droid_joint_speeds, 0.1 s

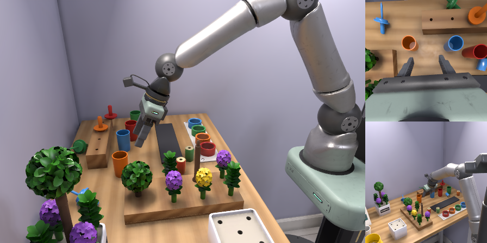R joints 7 26 1 98 7 31 -15, 652 -56 93, 43 2 -90, 5 -100 0, 66. Torso joints 440. Base. Camera 648 626 462, -17 -89 -43, -98 18 1

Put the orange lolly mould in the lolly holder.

[-0.31, 0.13, -0.16, -0.23, -0.11, 0.09, 0.37, 0.40, 0.000, 0.000, 0.000, 0.00]
